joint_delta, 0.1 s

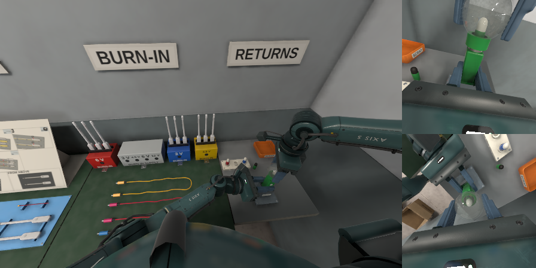R joints 103 76 -118 126 -97 75 -14, 347 -315 162, 1 0 -100, 90 -44 1, 55. L joints 31 -14 -67 52 -64 32 -98, 347 -319 76, -5 -99 -15, -100 5 0, 27. Torso joints 460. Base. Camera 112 -13 594, 73 -12 -67, -16 -99 0

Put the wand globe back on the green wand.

R483505520500503505765495 L499501501501500499498495
